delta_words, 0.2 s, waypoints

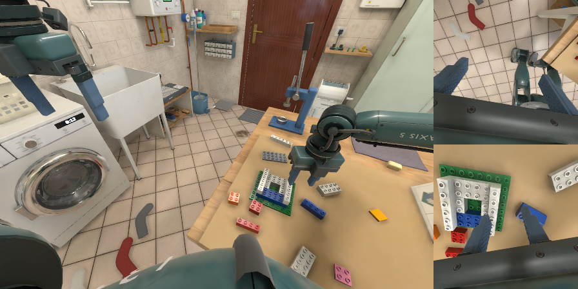R 252 396 284, 0 100 1, 100 0 -8, 48. L -274 152 269, 0 100 0, 99 0 -16, 110. Base. Camera 489, 0 66 75, 100 0 0

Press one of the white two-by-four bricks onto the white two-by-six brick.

R right 22 away 3 ccw 18 L right 0 B500500500
